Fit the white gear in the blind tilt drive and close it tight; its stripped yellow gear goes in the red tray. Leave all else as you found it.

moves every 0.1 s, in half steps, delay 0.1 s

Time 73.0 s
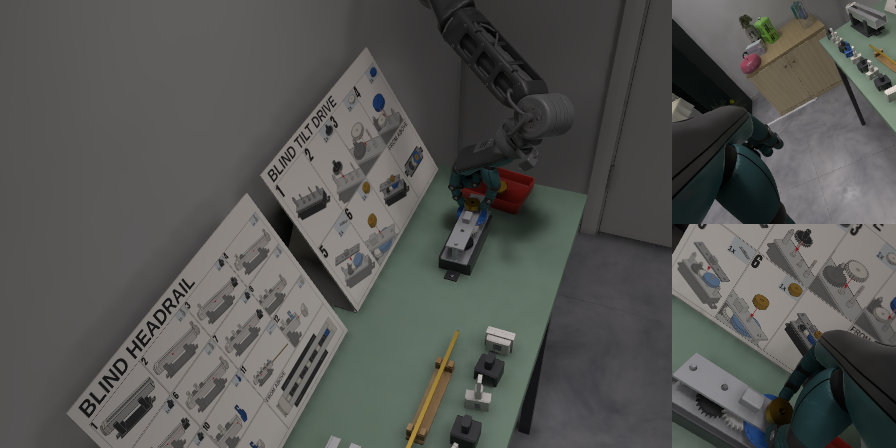C542 R545719506501600499409501541015t514526624i515567625m507545564r490542557e535641575 L631665478499600500525500597096t515512623i521394624m504394625r487393622e726626480

Ri500503500m500499503r500499503
Rm500499505r500499505
Rm500499507r500499506
R492500510i500501500m500500506r500499505
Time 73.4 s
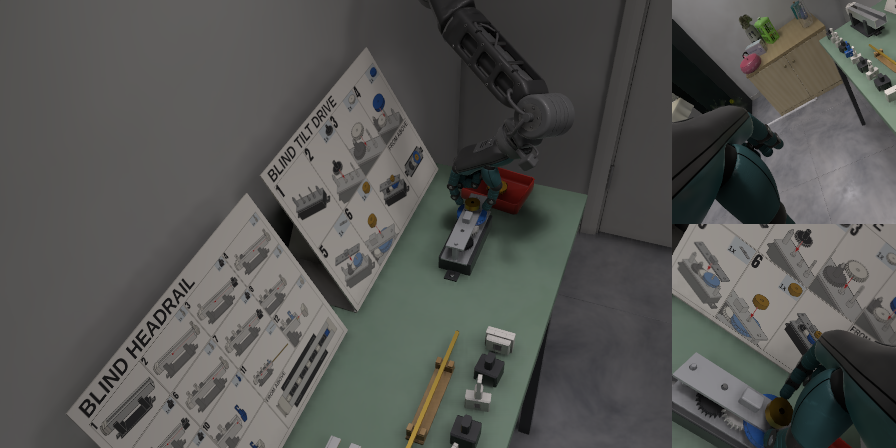C542 R545719506501600499409501541021t514522624i515571625m507544567r490541560e535641575 L631665478499600500525500597096t515512623i521394624m504394625r487393622e726626480

R479500530503500501500r500499504
R475498531m499500502
R484498501t501502500
R486500476501502502500t502506500m500500501
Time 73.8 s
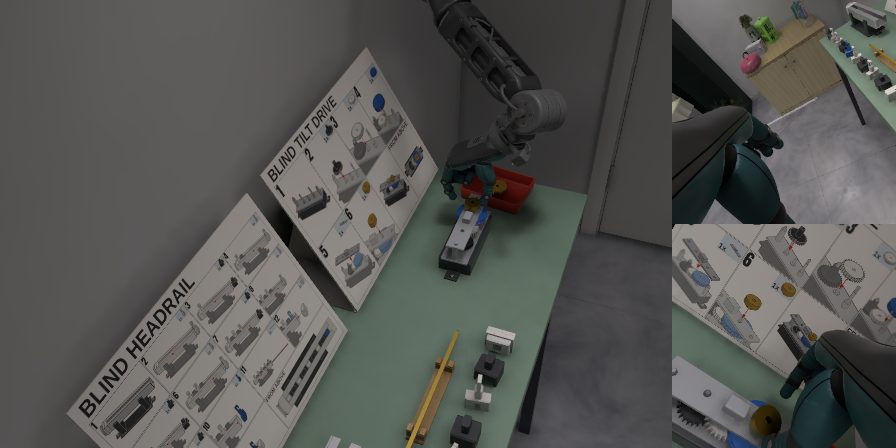C542 R542719510501600500409501541027t514516624i515572625m506543573r490540566e533639578 L631665478499600500525500597096t515512623i521394624m504394625r487393622e726626480

R477498465t504508500
R479498464t507510500
R500498464t508513499
R533500471t505512499
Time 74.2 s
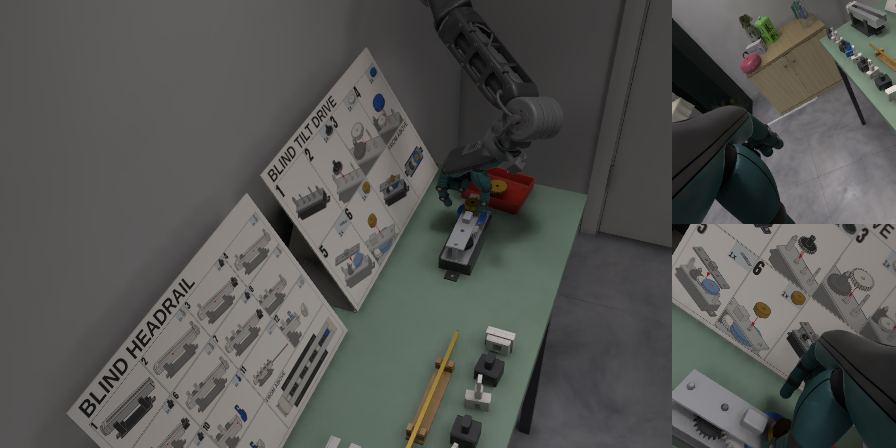C542 R539719504500600500409500541027t514516625i515572625m506543574r490540566e535641574 L631665478499600500525500597096t515512623i521394624m504394625r487393622e726626480

R557502481t502505499
R554502498t499498500e508508483
R525500520t497495500
R515500533
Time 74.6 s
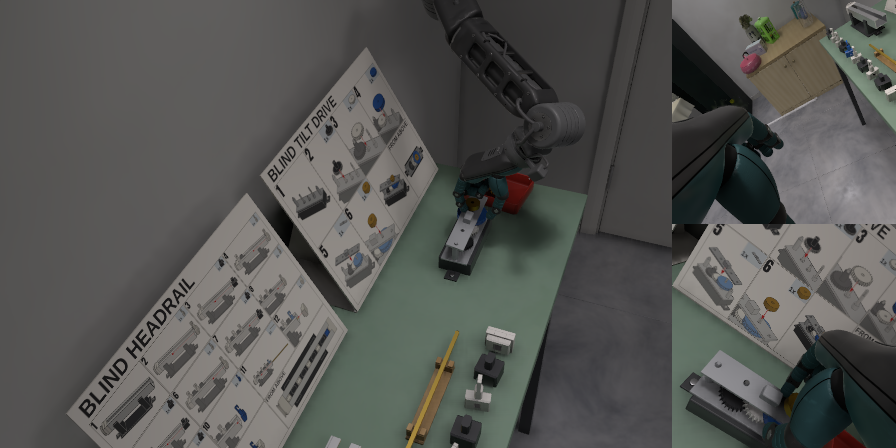C542 R548718500499600500409499541019t518526624i515576626m506543574r490540566e537644569 L631665478499600500525500597096t515512623i521394624m504394625r487393622e726626480

R526504540i498494500
R525504538i498490499
R499502534t500499501i499486499
R463500527i501490499
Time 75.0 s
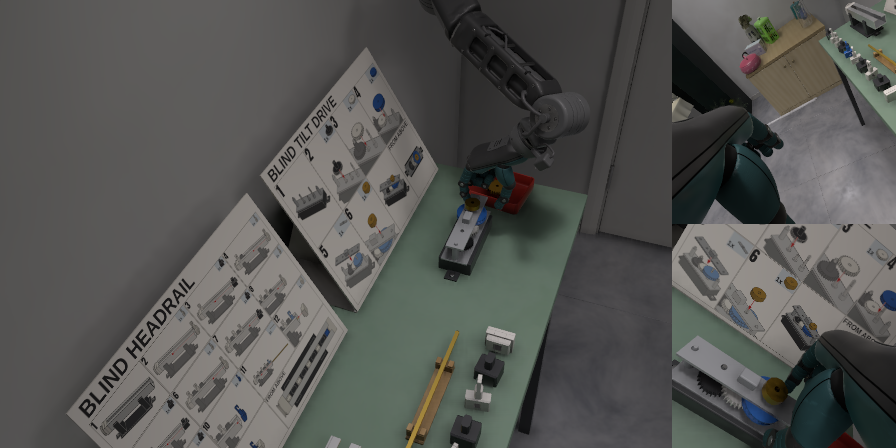C542 R551719508499600500409499541023t515522624i514577626m506543574r490540566e536643573 L631665479499600501525500597096t515512623i521394624m504394625r487393622e726626480

R441500520i500499500
R449500502i500503500
R475500480
R487498466
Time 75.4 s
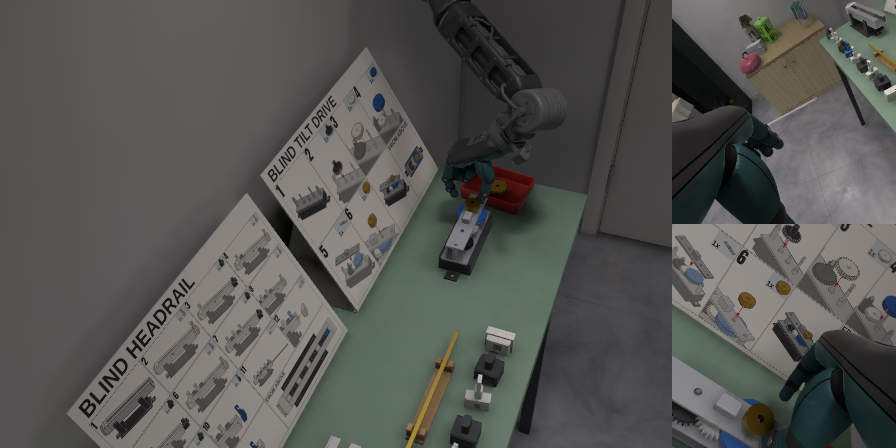C542 R542719511500600500409500541023t513519625i515570625m507543574r490540566e533639579 L631665479499600500525500597096t515512623i521394624m504394625r487393622e726626480

R477498462t506504500i500501500
R477498462t510506500
R500496464t511511499
R533498471t506511498e513510465
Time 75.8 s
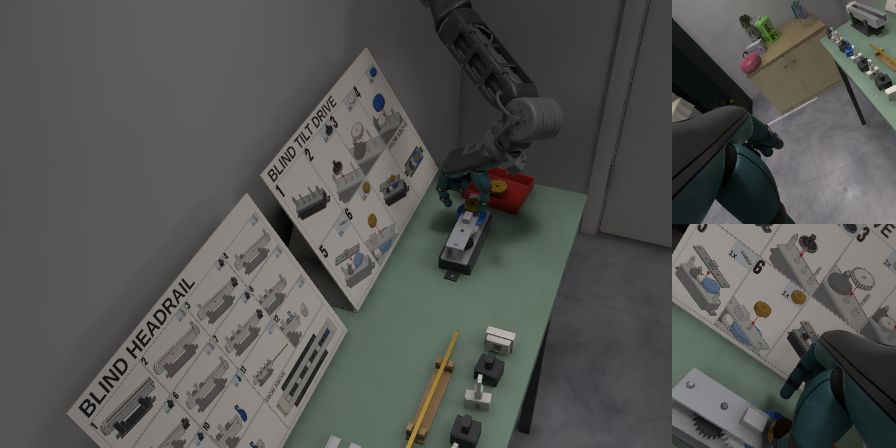C542 R539719504500600500409500541028t513514625i515572625m507543574r490540566e535641574 L631665478499600500525500597096t515512623i521394624m504394625r487393622e726626480

R559502480t501504499
R553502496t498499500
R525500520t497497501
R515502533
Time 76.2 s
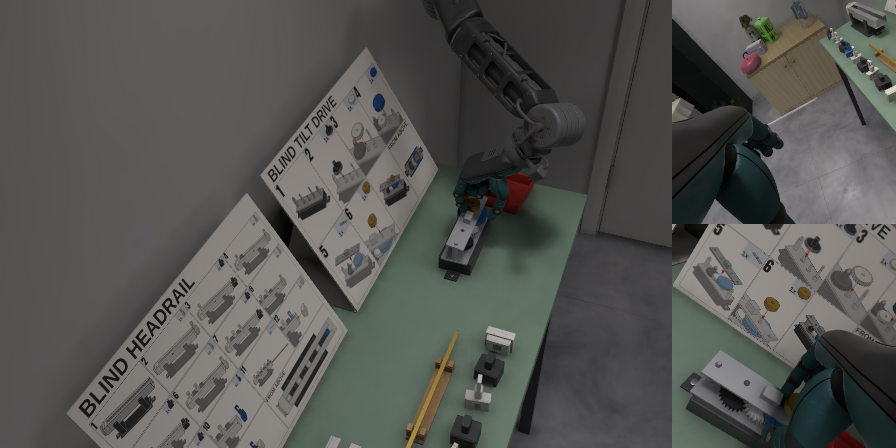C542 R548719500499600500409499541021t517524623i515576626m507543574r490540566e537644569 L631665478499600500525500597096t515512623i521394624m504394625r487393622e726626480

R526504540i499494499
R526504540i498490499
R501502535i499487499
R465500528i500489499
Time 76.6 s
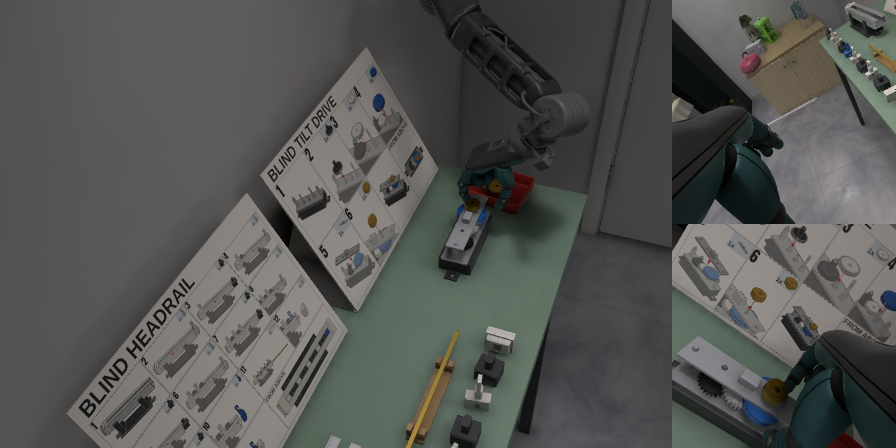C542 R551719507499600500409499541024t515521624i515577626m506543574r490540566e536643573 L631665479499600501525500597096t515512623i521394624m504394625r487393622e726626480

R439500521i500499500
R447500504i500503500
R475500480
R487498466
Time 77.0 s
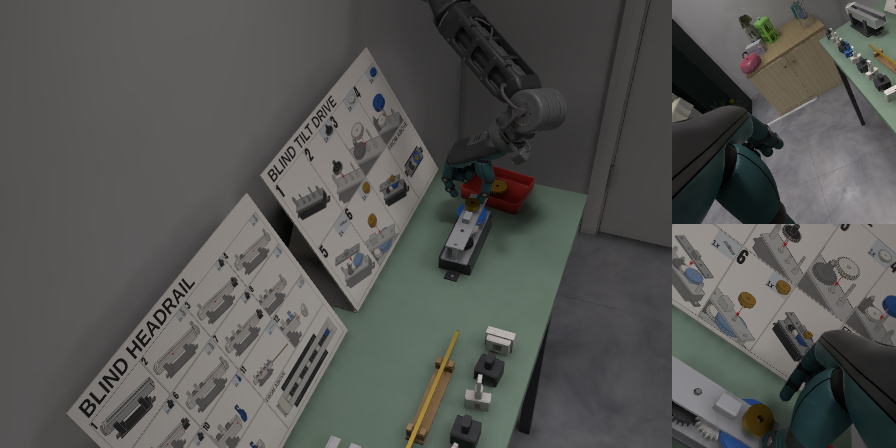C542 R542719511500600500409500541023t514519625i515570625m507543574r490540566e533640579 L631665479499600501525500597096t515512623i521394624m504394625r487393622e726626480

R477498462t506504500
R477496462t509506500e505500475
R501496461t511511500
R532498469t506512499
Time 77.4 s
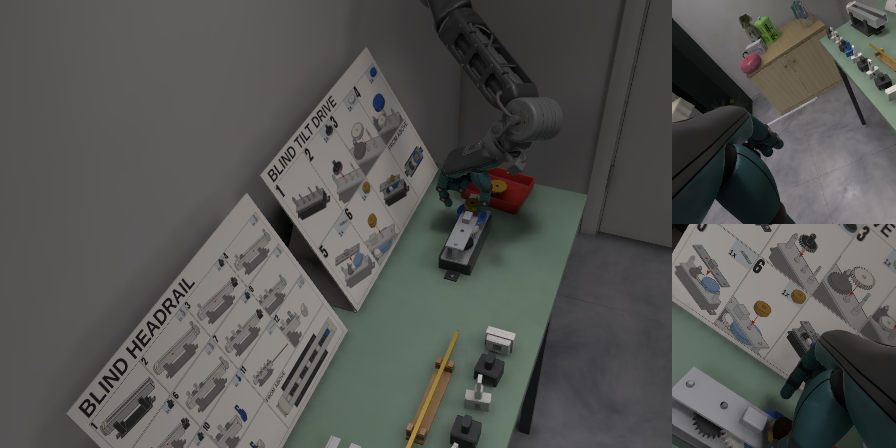C542 R539719504500600500409500541029t513514625i515572625m507543574r490540566e535641574 L631665478499600500525500597096t515512623i521394624m504394625r487393622e726626480

R559502480t501503500
R554502498t498499500
R525500520t497497500
R516502535
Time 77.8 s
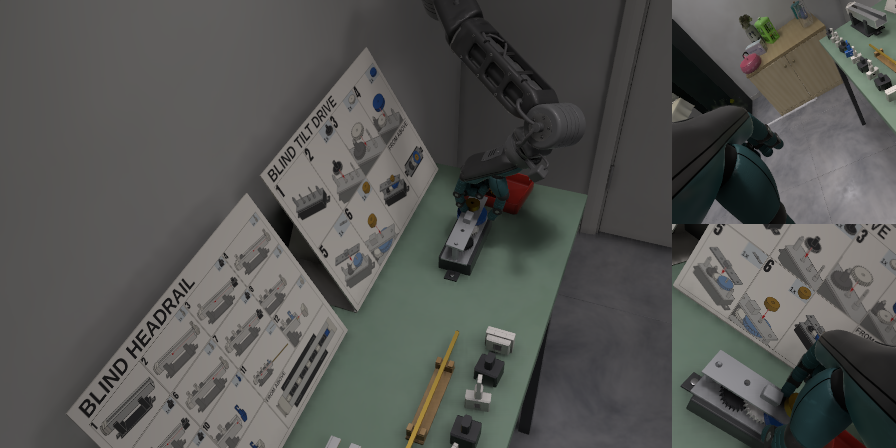C542 R548719500499600500409499541021t517524624i515576625m507543574r490540566e537644569 L631665478499600500525500597096t515512623i521394624m504394625r487393622e726626480

R525504541i499494499
R525504541i499490499
R500504533i500487499
R479500526i501489499
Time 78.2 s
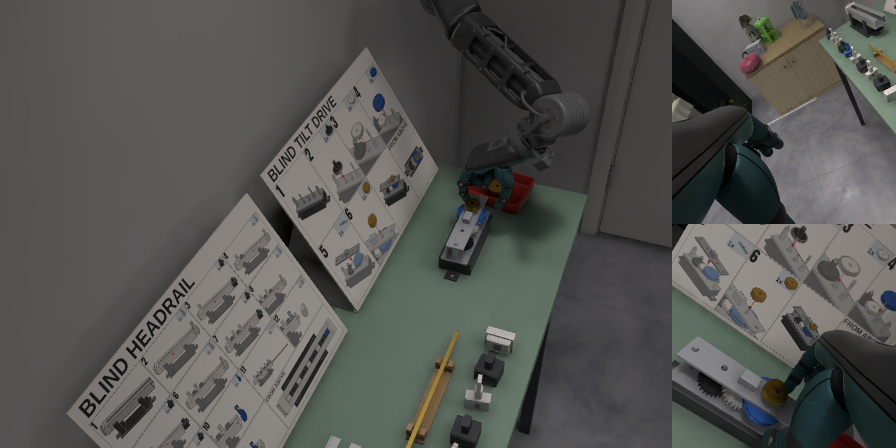C542 R551719508499600500409499541024t515522624i515577625m506543574r490540566e536643573 L631665479499600501525500597096t515512623i521394624m504394625r487393622e726626480

R479498516i500499500
Ri500503500
Ri500504501
hold
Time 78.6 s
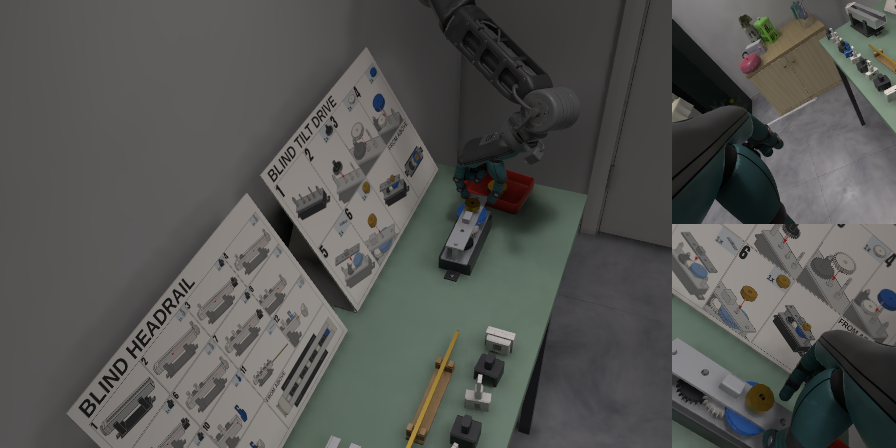C542 R548719511500600500409500541020t515522624i515570625m507543574r490540566e534641577 L631665478499600500525500597096t515512623i521394624m504394625r487393622e726626480

R487500502
R462500504
R454500499
R473500482e499492491
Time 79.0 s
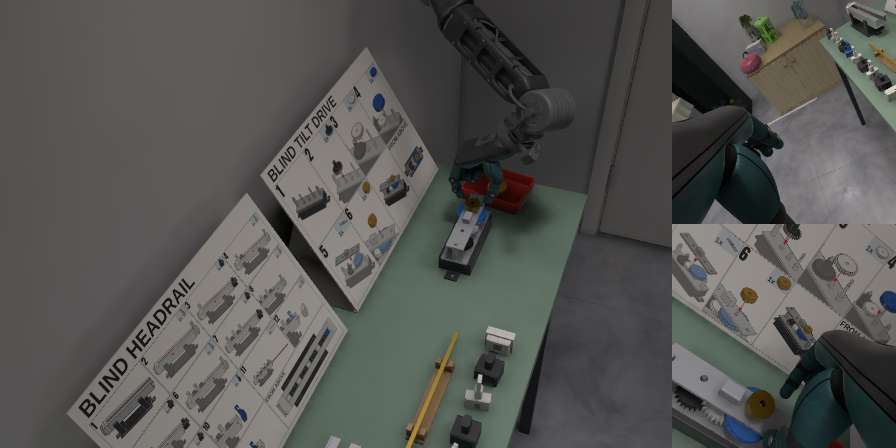C542 R544719511500600500409500541021t515522624i515572626m507543574r490540566e534640578 L631665478499600500525500597096t515512623i521394624m504394625r487393622e726626480

R485500467
R477498462t506504501
R480498463t510506501
R502498463t512512500
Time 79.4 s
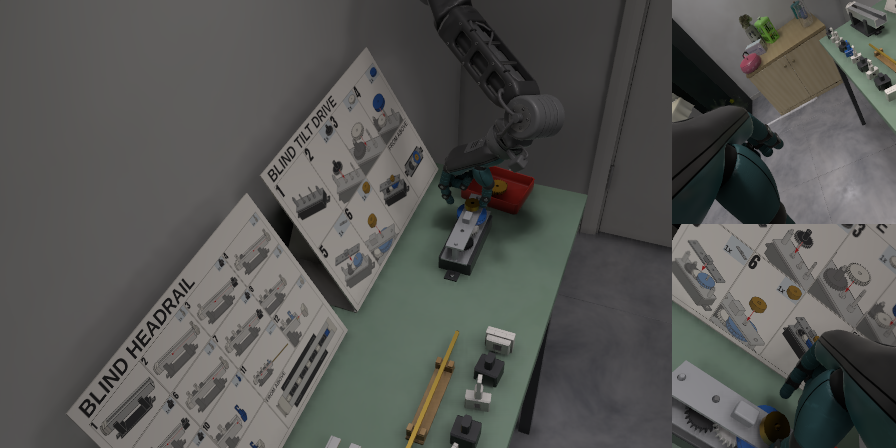C542 R540719506501600501409500541030t507513624i515572626m507543574r490540566e534640575 L631665479499600500525500597096t515512623i521394624m504394625r487393622e726626480

R532498469t507512499
R557500481t501503500
R554500498t497498500
R525500520
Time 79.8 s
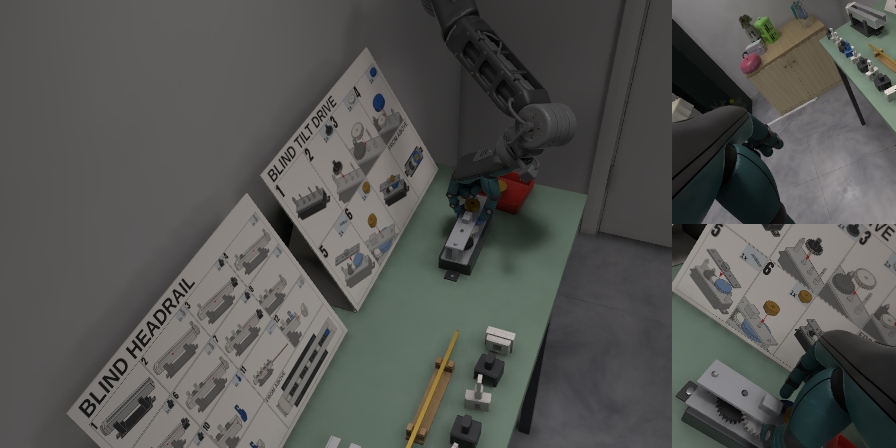C542 R546719500500600500409500541018t519525624i515572626m507543574r490540566e537643569 L631665478499600500525500597096t515512623i521394624m504394625r487393622e726626480

R515504533
R526506540t499499500i498493499
R525504538i498490498
R501502535i499487498
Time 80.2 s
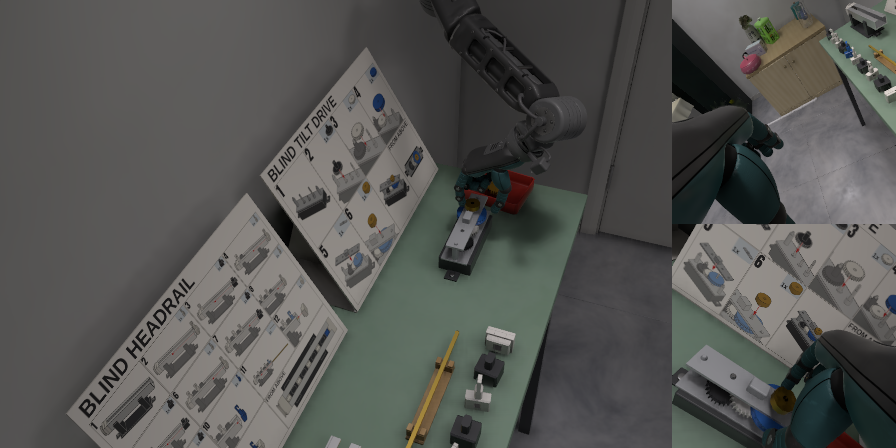C542 R549719505499600500409499541026t515522624i516581626m506543574r490540566e536644572 L630665478499600500525500597096t515512623i521394624m504394625r487393622e726626480

R465500528i501489498
R441500520i500499500
R447500504i500503501
R475500480e499492491
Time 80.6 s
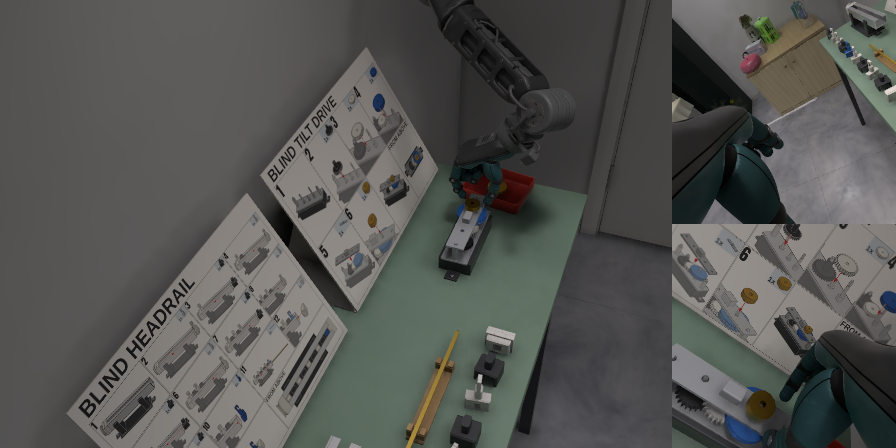C542 R544719511500600500409500541019t515521624i515568624m507543574r490540566e534641578 L631665478499600500525500597096t515512623i521394624m504394625r487393622e726626480

R487500466
R477498462t506504500i500501500
R479496464t510506500
R500496464t511511500
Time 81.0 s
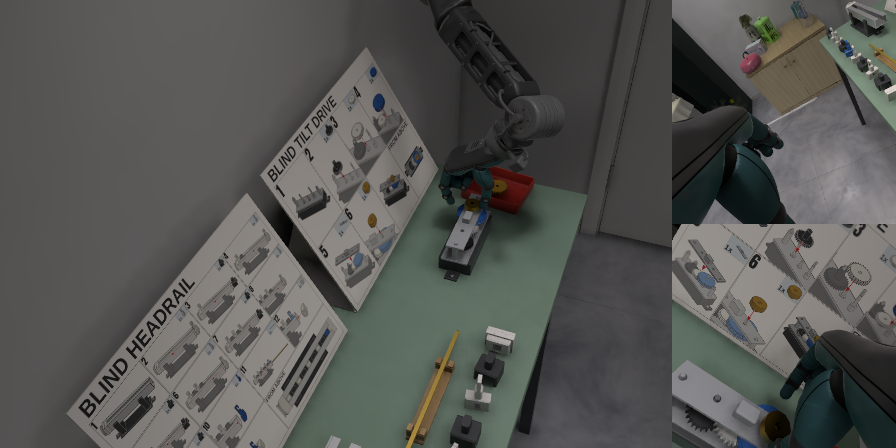C542 R541719506501600501409500541030t507513624i515572625m507543574r490540566e534640575 L631665479499600500525500597096t515512623i521394624m504394625r487393622e726626480

R532498469t506511499
R559502480t500503500
R554502498t498499500
R525500520t497497500
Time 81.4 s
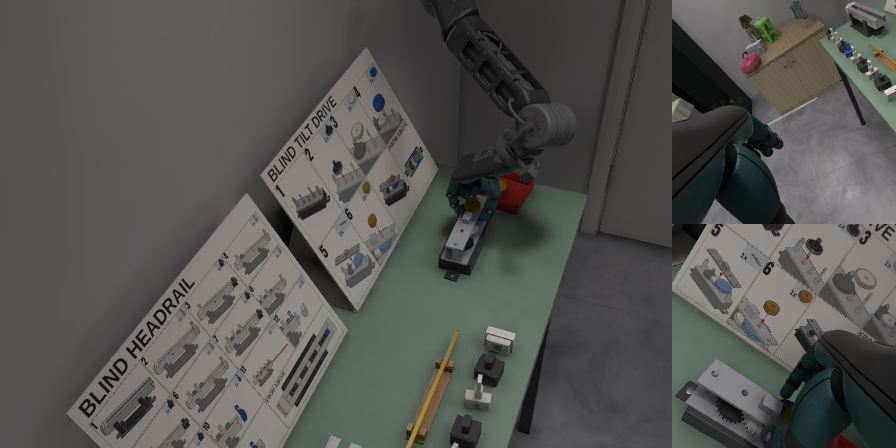C542 R546719500500600500409500541019t518524624i515572625m507543574r490540566e537644569 L631665478499600500525500597096t515512623i521394624m504394625r487393622e726626480

R515502533i500495500
R526504540i499493499
R525504538i498490499
R500504533i499487498
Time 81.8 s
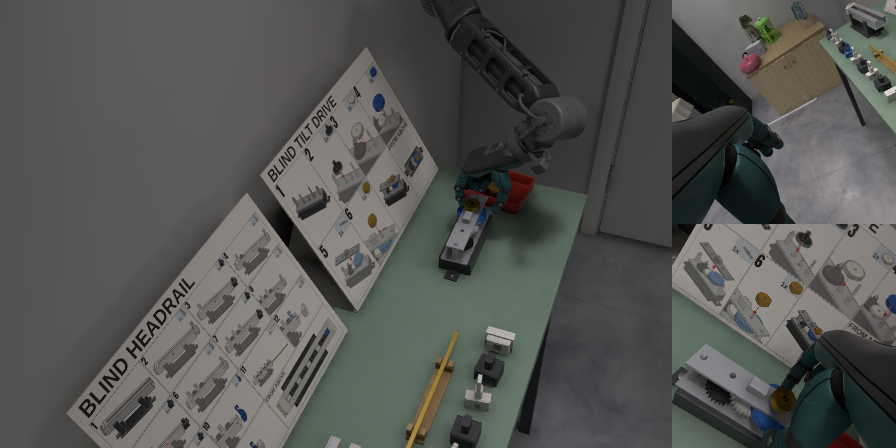C542 R549719505499600500409499541026t515521624i516581626m506543574r490540566e536644572 L630665478499600500525500597096t515512623i521394624m504394625r487393622e726626480

R465500528i500489499
R439498521i500499500
R447500504i500503500e490478514
R475500480i500504500
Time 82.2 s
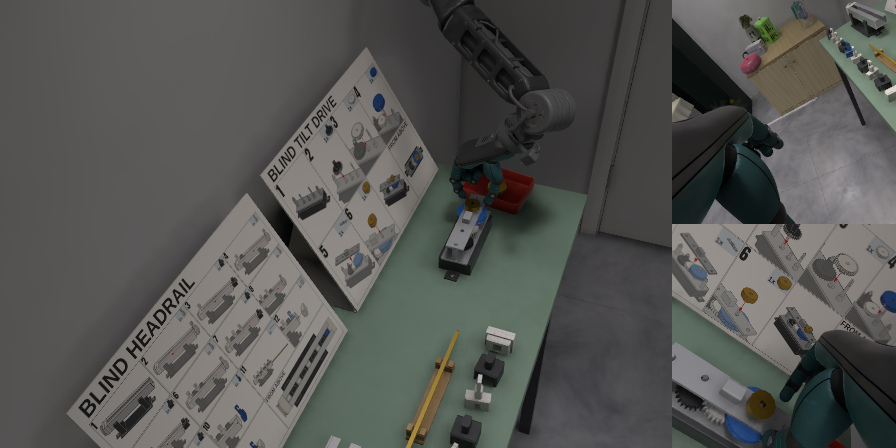C542 R544719511500600500409500541020t515521624i515568625m507543574r490540566e534641578 L631665478499600500525500597096t515512623i521394624m504394625r487393622e726626480

R487498466
R477498462t506504501
R477498462t510506501
R502498463t511512500
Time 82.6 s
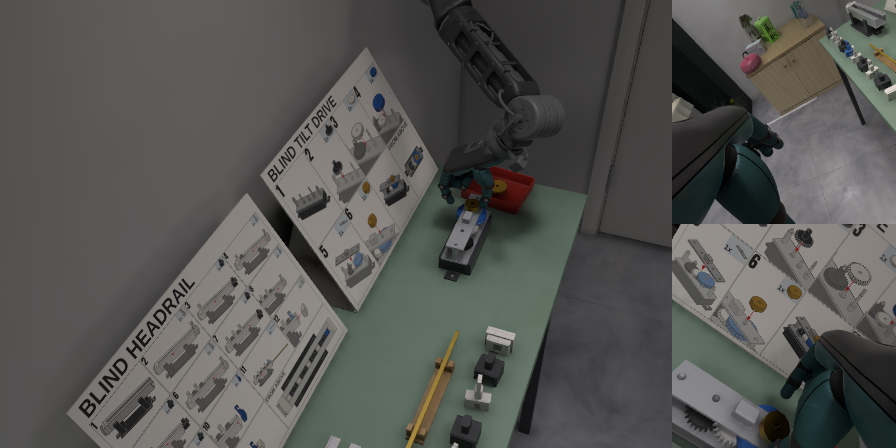C542 R540719506501600501409500541030t507513624i515572625m507543574r490540566e534640575 L631665479499600500525500597096t515512623i521394624m504394625r487393622e726626480

R533498471t507512499
R559500480t501503499
R553500496t498498500
R525502520t497497500
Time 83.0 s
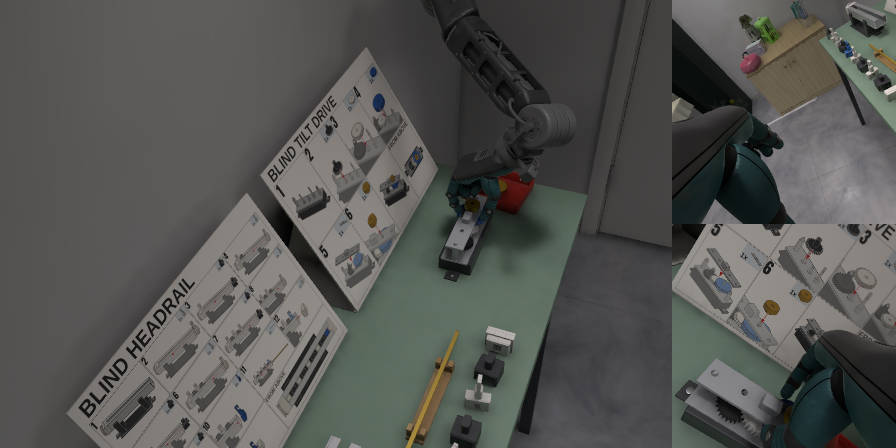C542 R546719500500600500409500541018t518525624i515572625m507543574r490540566e537644569 L631665478499600500525500597096t515512623i521394624m504394625r487393622e726626480

R515502533i500495500
R526504540i499493500
R525504538i499490499
R499504534i500486499
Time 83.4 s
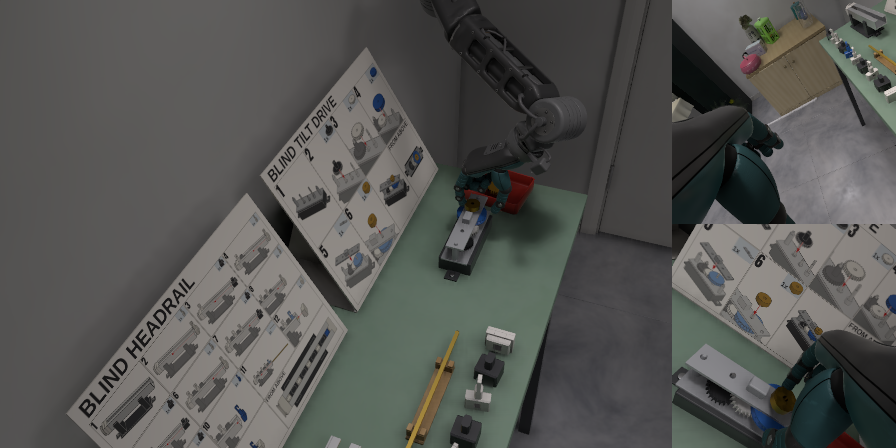C542 R549719505499600500409499541026t516522624i515581626m506543574r490540566e536644572 L630665478499600500525500597096t515512623i521394624m504394625r487393622e726626480

R479500526i500489499
R480498518i500499500
R494500506i500503500
Ri500504500
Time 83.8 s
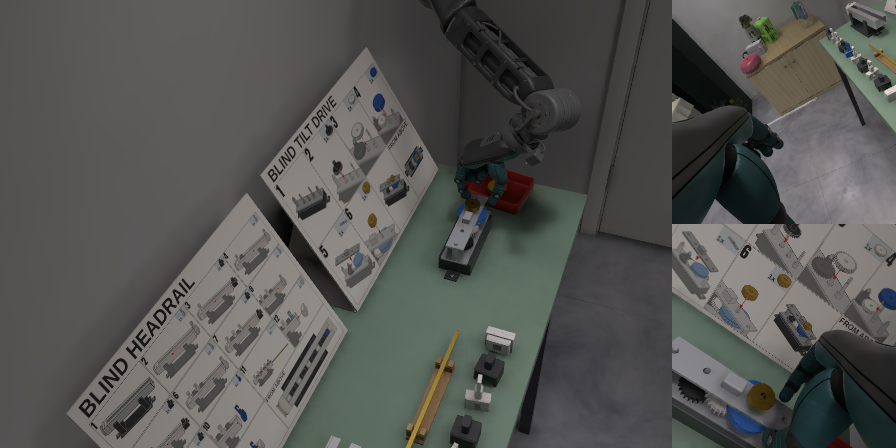C542 R548719511500600500409500541019t516522624i515568625m507543574r490540566e535642577 L631665478499600500525500597096t515512623i521394624m504394625r487393622e726626480

hold
R487500502
R462500504
R453500497e491482508
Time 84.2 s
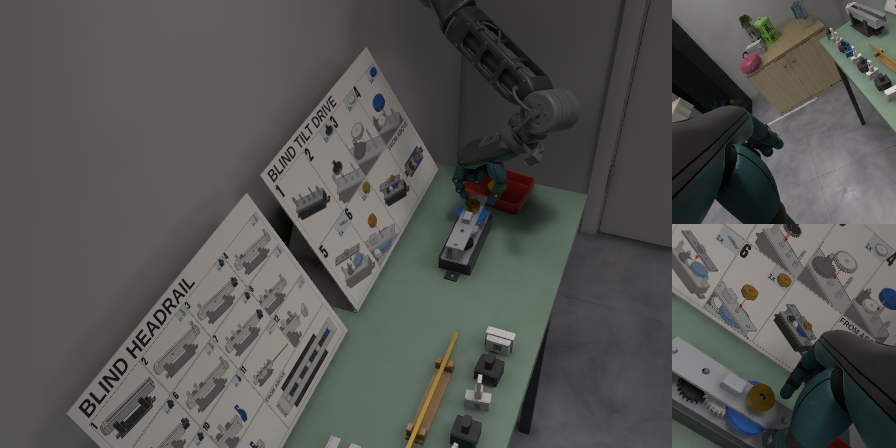C542 R547719511500600500409500541021t516522624i515572625m507543574r490540566e534642577 L631665478499600500525500597096t515512623i521394624m504394625r487393622e726626480

R473498482
R485498467
R477498462
R477496462t510506500
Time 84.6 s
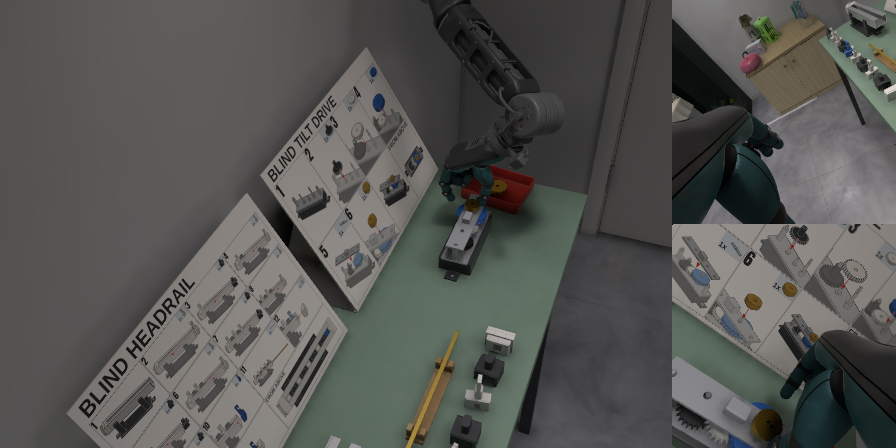C542 R541720509501600501409500541026t507517624i515572625m507543574r490540566e534640576 L631665479499600501525500597096t515512623i521394624m504394625r487393622e726626480

R502496463t511511500
R533500471t507512499
R557502481t501504500
R553500496t498499500
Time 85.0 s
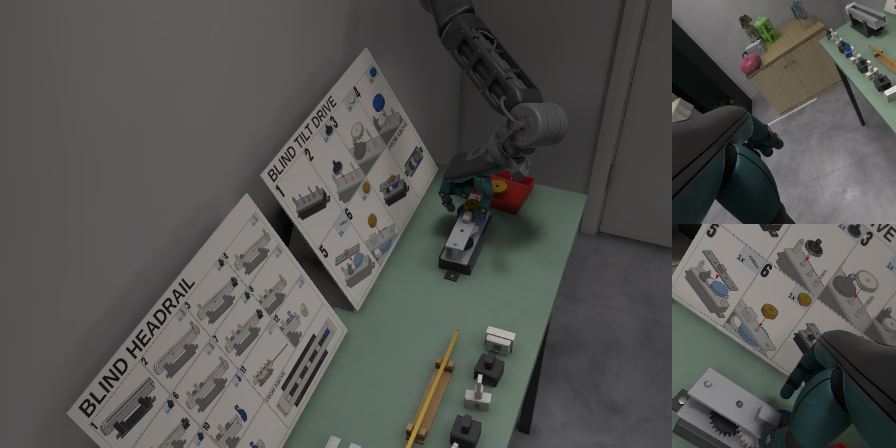C542 R542719501500600500409500541020t518523624i515572625m507543574r490540566e536643571 L631665478499600500525500597096t515512623i521394624m504394625r487393622e726626480

R525500520t497497500
R515502533
R526504540i499493499
R525504538t499499500i499490499
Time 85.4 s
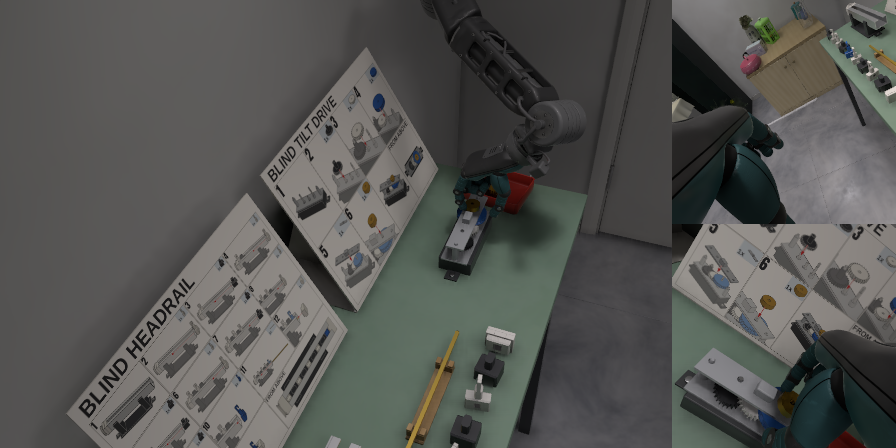C542 R548719503499600500409499541025t516522624i516580626m506543574r490540566e537644571 L630665478499600500525500597096t515512623i521394624m504394625r487393622e726626480

R500502533i500487499
R465500528i500490499e483474533
R442500521i500499500
R447500504i500503500
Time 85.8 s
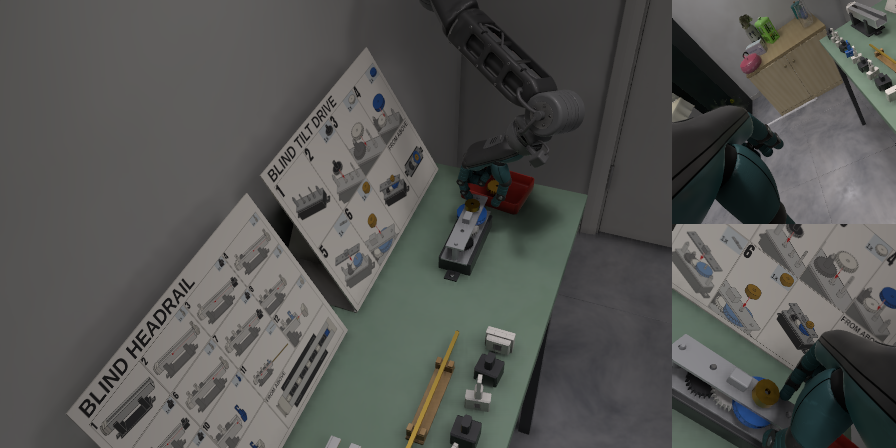C542 R548719510500600500409500541020t515521624i515569625m507543574r490540566e534642576 L631665478499600500525500597096t515512623i521394624m504394625r487393622e726626480

R474500479i500504501
R487498466
R477498462t506504500
R477496462t510506501
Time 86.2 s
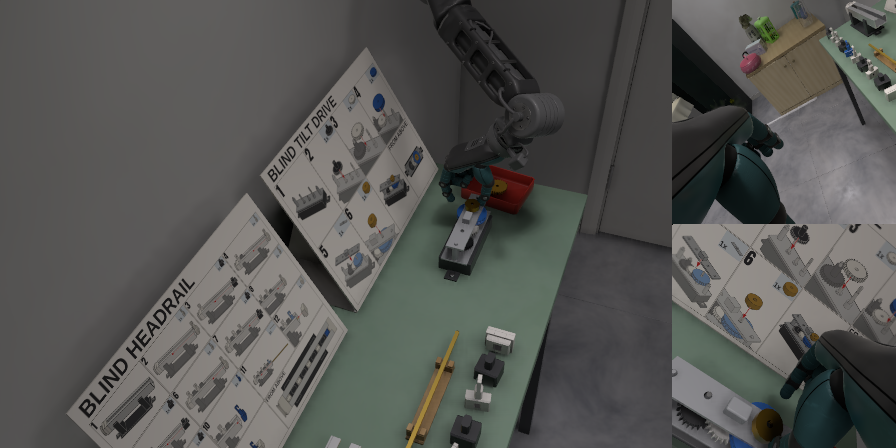C542 R541720508501600501409500541026t507517624i515572626m507543574r490540566e534640577 L631665479499600501525500597096t515512623i521394624m504394625r487393622e726626480

R502496463t512512501
R533498471t507512500
R559502480t502504500
R553502496t497499500
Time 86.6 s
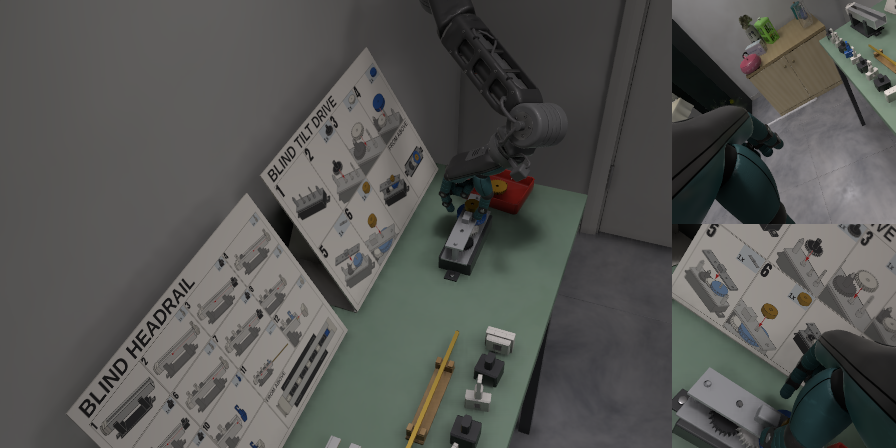C542 R542719501500600500409500541020t518523625i515573626m507543574r490540566e536643571 L631665478499600500525500597096t515512623i521394624m504394625r487393622e726626480

R525500520t496497500
R515502533i500494499e490490518
R526504540i499492499
R525502538i499489498
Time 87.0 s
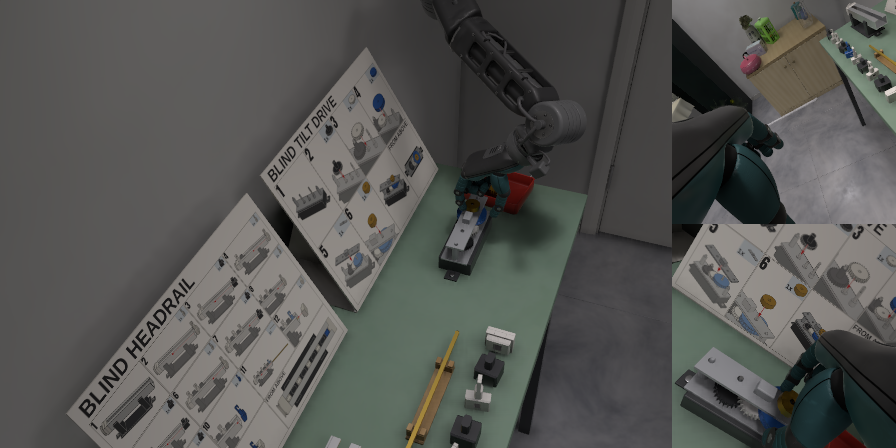C542 R548719503499600500409499541025t515522625i516580626m506543574r490540566e537644571 L630665478499600500525500597096t515512623i521394624m504394625r487393622e726626480

R499502534i500486498
R465500528i501489498
R441500520i500499500
R449500502i500503501
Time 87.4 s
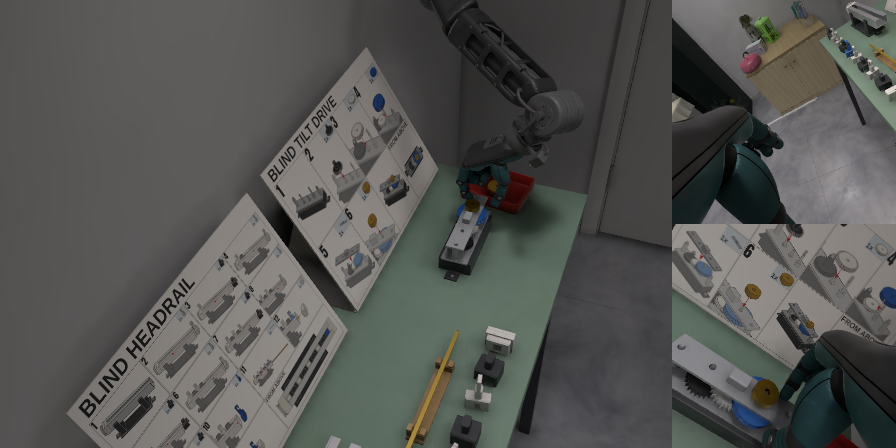C542 R548719510500600500409500541019t515522625i515568624m507543574r490540566e534642576 L631665478499600500525500597096t515512623i521394624m504394625r487393622e726626480

R475500480i500504501
R487500466
R476498463t506503499
R477496462t510505500
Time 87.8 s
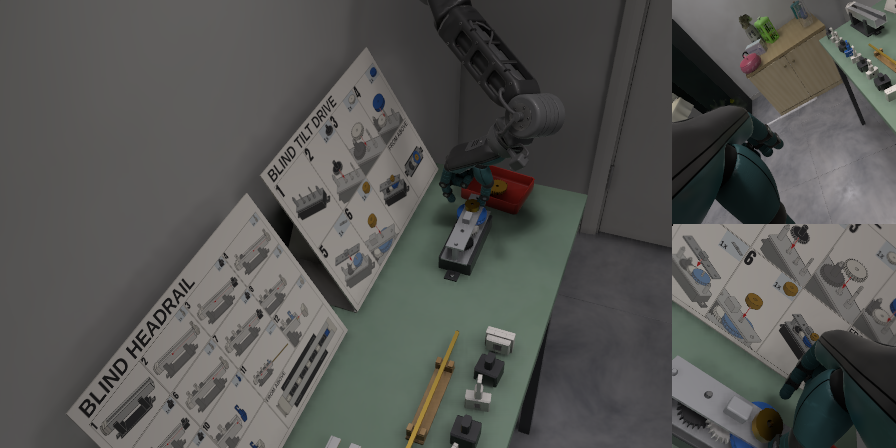C542 R541720508501600501409500541025t507517624i516571625m506543574r490540566e534641577 L631665479499600500525500597096t515512623i521394624m504394625r487393622e726626480

R501496461t513511500
R518498469t510513499
R519500485t503506499
Rt498499500
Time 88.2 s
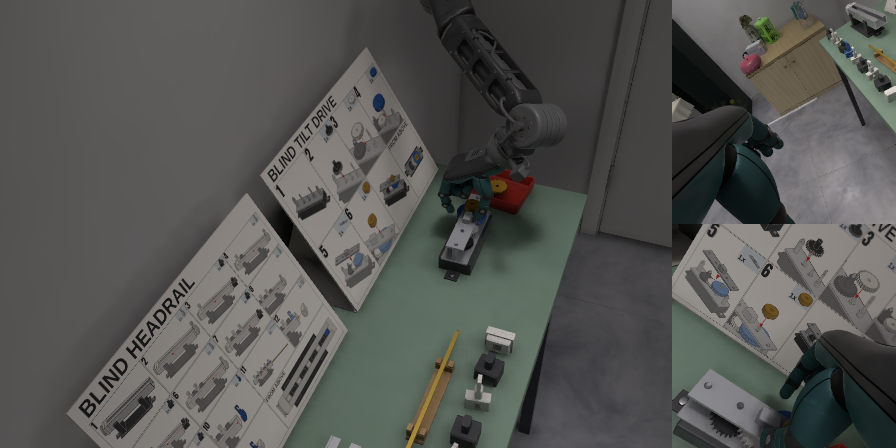C542 R541719501500600500409500541020t518523624i516572625m506543574r490540566e536643571 L631665478499600500525500597096t515512623i521394624m504394625r487393622e726626480

Rt496497501
R500500500
R507502510500492500500
R516502528500478500500e486482526
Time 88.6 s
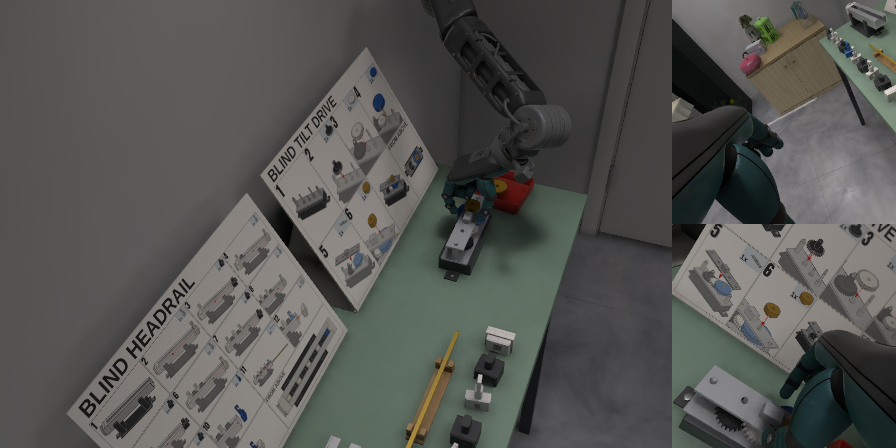C542 R542719500500600500409500541021t516522624i516572625m506543574r490540566e537644571 L631665478499600500525500597096t515512623i521394624m504394625r487393622e726626480

R518502534500468500500
R512500521500464500500
R504500507500462500500
R500500500500462500500
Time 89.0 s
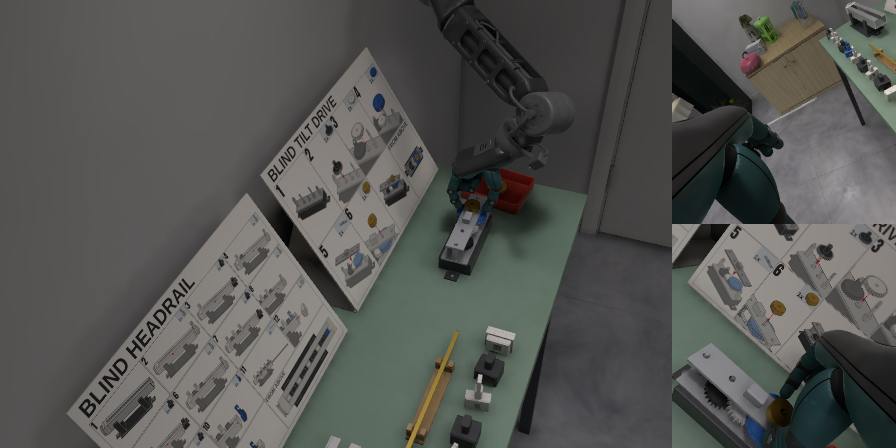C542 R545720506500600500402500521021t516522625i516572625m506543574r490540566e534640577 L631665479499600501525500597096t515512623i521394624m504394625r487393622e726626480

R499500498500462500500t500506500i500490500
R500500500500464500500
R500500500500470500500t500506500i500495500
Rt500505500i500501500
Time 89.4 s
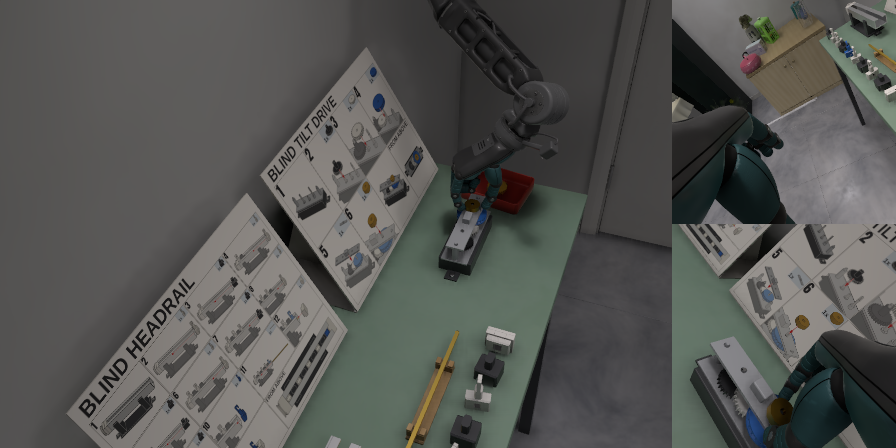C542 R545720506500600500400500491014t516526625i515566626m507543574r490540566e532636583 L631665478499600500525500597096t515512623i521394624m504394625r487393622e726626480

Rt500507498i501491498
Rt500513496i502483495m500500497r500500497
R498500501500500500500t500511496
Rt500508498i502488497m500500497r500500497
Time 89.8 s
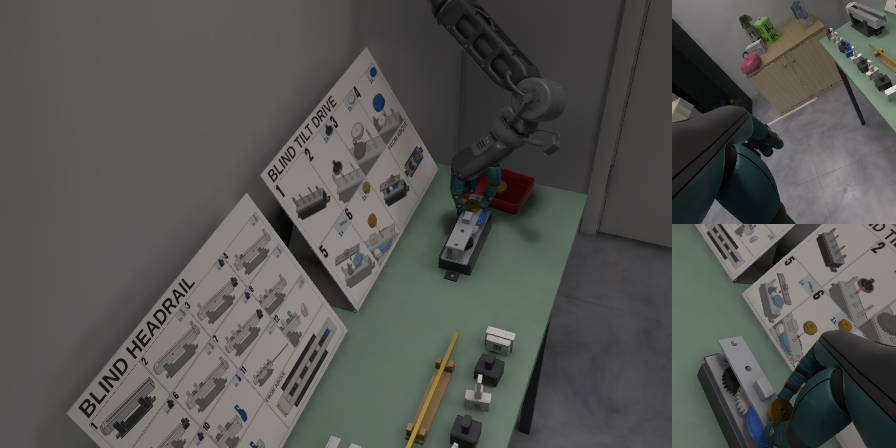C542 R545720505500600500401500487011t516528624i515566626m507543573r490540565e532636583 L631665478499600500525500597096t515512623i521394624m504394625r487393622e726626480

Rt500511497i502487496m500500497r500500497
R501500502500508500500t500514496i502484495m500500497
R501500502500522500500t500512497i502486496m500500497r500500497
R501500502500534500500t500514496i502484495m500500497r500500497
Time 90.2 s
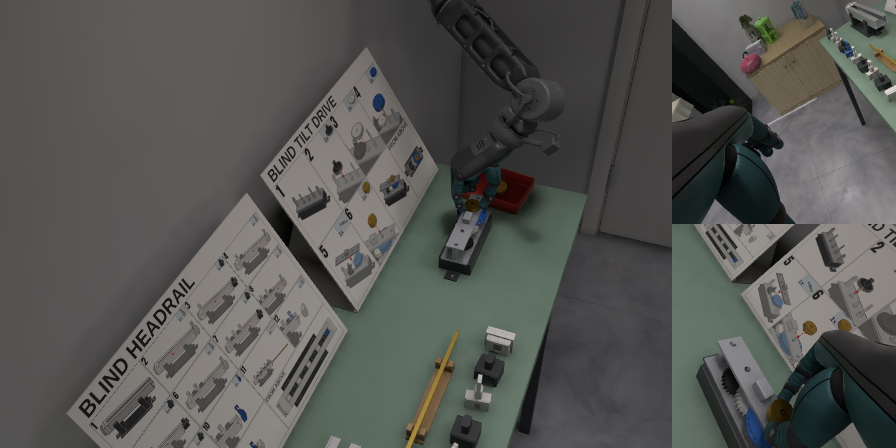C542 R545720505500600500401500489011t516528624i515565625m507544569r490540561e532636583 L631665478499600500525500597096t515512623i521394624m504394625r487393622e726626480

R501500502500538500500t502516495i503482494m500500497
R501500502500538500500t503518494i503480493m500500497r500501498
R503500501502538499500t504520493i503478492m500500497e508510473
R503500501502538499500m500501498r499501499
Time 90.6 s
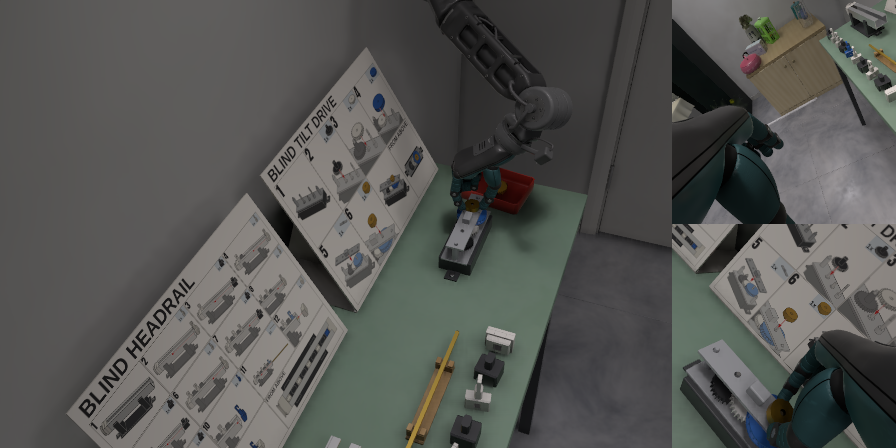C542 R545720506499600500401499514011t514529624i516564625m507544565r490541558e533640579 L631665478499600500525500597096t515512623i521394624m504394625r487393622e726626480

R503500501500538500500t505517495i503481493m500501498r499501499
R503500501500538500500t506520494i504479493
R503500501499538498500r500501499
R503500501499538498500r500501499
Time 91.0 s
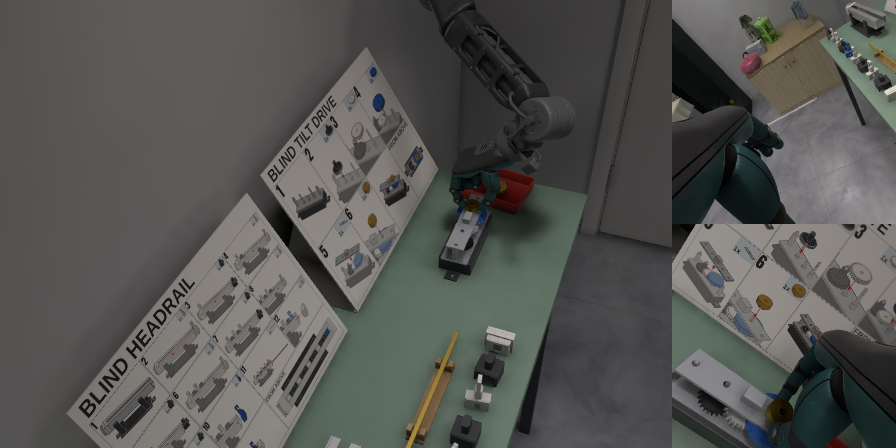C542 R545720506499600500409499541010t513529624i517564625m507545563r490542557e535642574 L631665478499600500525500597096t515512623i521394624m504394625r487393622e726626480

R503500501500538500500t507519494
R503500501500534500500
R502500499500524500500
R502500499502516499500t509520494
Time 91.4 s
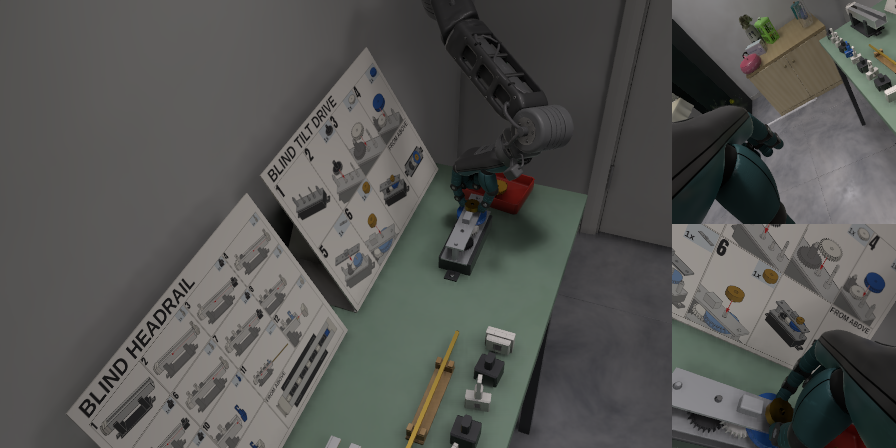C542 R545720506499600500423500564010t512529624i518564625m507545563r490543556e537645570 L631665478499600500525500597096t515512623i521394624m504394625r487393622e726626480

R502500499499514498500
R502500499499514498500
R502500499500514500500t511520494
R503500498500512500500
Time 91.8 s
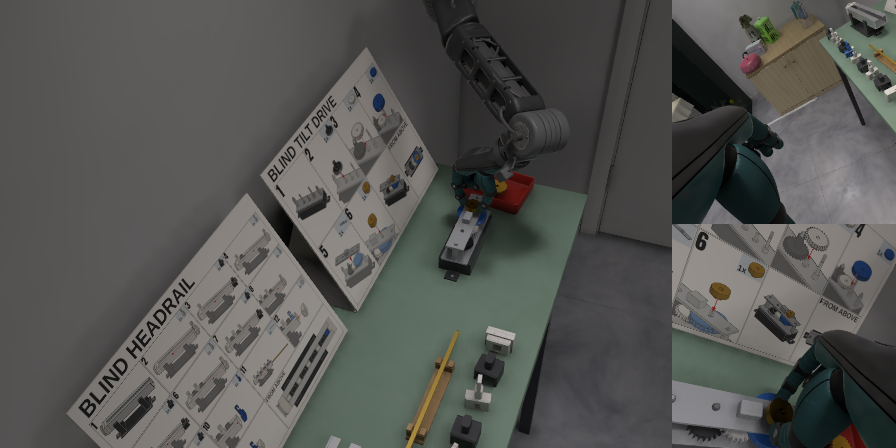C542 R545720506500600500431500572010t512529624i518564625m507545563r490543556e538646569 L631665478499600500525500597096t515512623i521394624m504394625r487393622e726626480

R502500499500512500500
R502500499499514498500e500498493
R502500499500496500500t512520493
hold
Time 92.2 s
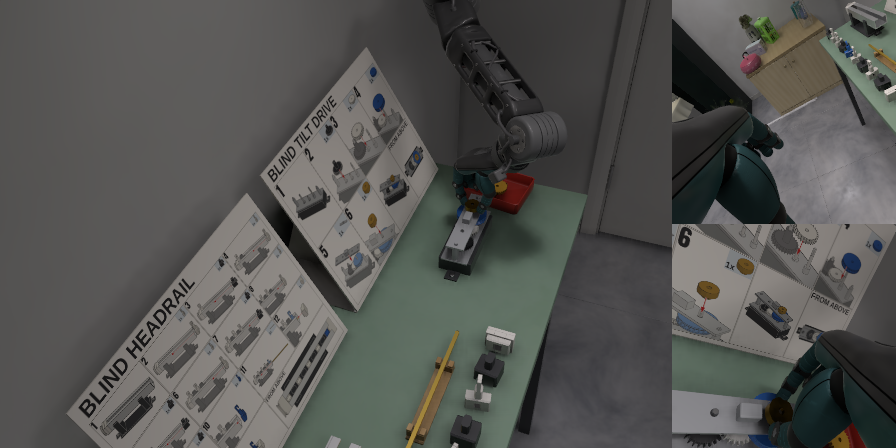C542 R545720506500600500438500578010t513529624i518564626m507545563r490543556e539647568 L631665478499600500525500597096t515512623i521394624m504394625r487393622e726626480

hold
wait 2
R499500498t506511497i500488496
Rt500501500i500499500
R501498497t500498500i500502500
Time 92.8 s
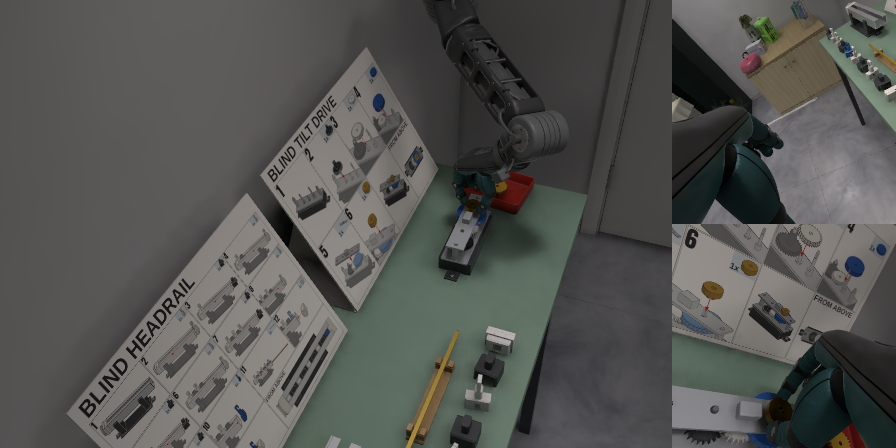C542 R545720506499600501434499575010t515529624i518564626m507545563r490543556e538646568 L631665478499600500525500597096t515512623i521394624m504394625r487393622e726626480

R501498497t501496500i501504500
Rt501492500i500507500m500499502r500499502
R500496500500498500500i498507499m500499506r500499505
R504482499500490500500t500496500r500499505
